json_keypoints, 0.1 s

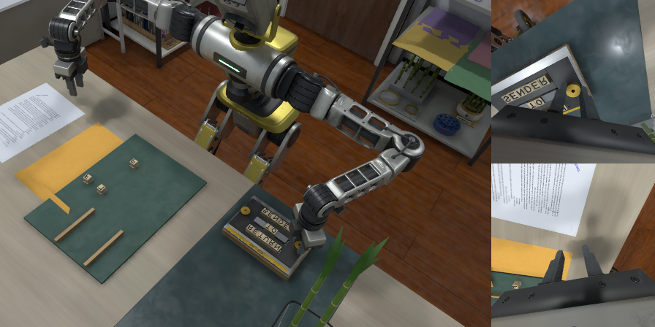R 350 -400 120, 0 0 -100, -91 -42 0, 35. L 319 432 73, 0 0 -100, 63 77 0, 24. Base. Camera 932 555 1075, -56 -30 -77, -60 79 13
{"right": {"points": [349.9, -400.0, 239.5, 375.0, -388.5, 119.5, 325.3, -411.6, 119.5]}, "left": {"points": [319.1, 432.3, 193.3, 333.2, 449.2, 73.2, 305.1, 414.8, 73.3]}, "base": [0.0, 0.0, 0.000]}

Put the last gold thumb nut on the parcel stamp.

{"right": {"points": [349.9, -399.9, 239.4, 375.0, -388.5, 119.5, 325.3, -411.7, 119.4]}, "left": {"points": [319.5, 432.6, 192.0, 332.4, 447.7, 72.0, 306.9, 416.7, 72.0]}, "base": [0.1, 0.0, 0.000]}
